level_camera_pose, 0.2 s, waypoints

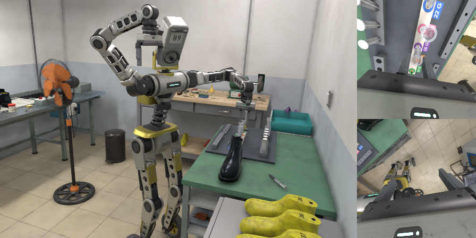R -124 108 1237, 0 100 0, -67 0 -74, 110. L 418 472 1607, -2 100 0, -94 -1 35, 30. Base. Camera 624, 1 28 96, 100 -4 0
R469527559500600500433500426110 L604618652498600500406499535030 B500500500

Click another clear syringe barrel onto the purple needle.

R470527559500600500433500426110 L604621653497600501406497535021
